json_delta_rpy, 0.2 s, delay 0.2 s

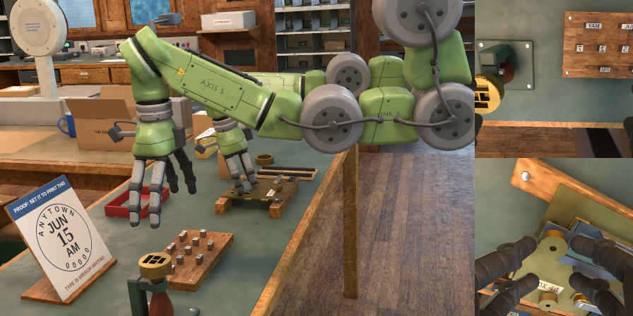R 486 -135 65, -20 -11 -97, 47 -88 0, 28, tips 19 -22 147, 18 22 147, -18 21 146, -18 -22 146. L 483 285 185, 0 0 -100, 0 -100 0, 126, tips 18 74 147, 18 -74 147, -18 -74 147, -18 74 147. Base. Camera 55 1064 535, 33 -89 -30, -94 -33 -7

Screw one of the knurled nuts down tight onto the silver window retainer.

{"right": {"position": {"x": -0.4, "y": 6.8, "z": -0.1}, "rotation": {"roll": 0.3, "pitch": -0.2, "yaw": -24.6}, "grip": 0.05, "thumb": {"thumb_x": 0.0, "thumb_y": 2.6, "thumb_z": -0.8}, "index": {"index_x": 0.0, "index_y": -3.7, "index_z": -0.9}, "middle": {"middle_x": 0.0, "middle_y": -3.9, "middle_z": -1.0}, "ring": {"ring_x": 0.0, "ring_y": 3.9, "ring_z": -1.0}}}
